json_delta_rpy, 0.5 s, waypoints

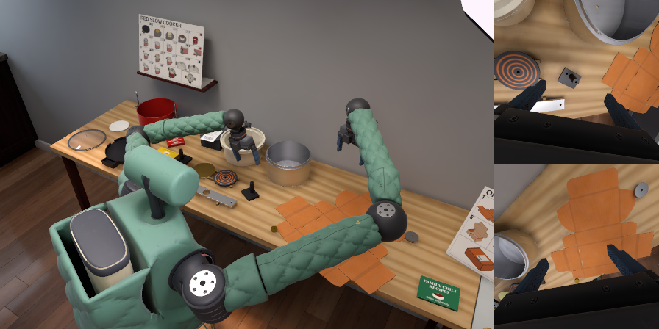R 874 -24 295, 0 0 -100, 0 -100 0, 110. L 615 327 175, 14 -25 -96, 22 -93 28, 110. Base. Camera -215 -872 1289, 45 65 -62, 81 -58 -2

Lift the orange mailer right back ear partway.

{"right": {"position": {"x": 0.0, "y": 0.1, "z": 1.2}, "rotation": {"roll": 0.0, "pitch": -0.1, "yaw": 0.0}}, "left": {"position": {"x": 51.8, "y": -182.5, "z": -16.0}, "rotation": {"roll": 3.9, "pitch": -6.2, "yaw": -2.9}}, "base": {"forward": 0.1, "left": 0.0, "turn_left": 0.0}}
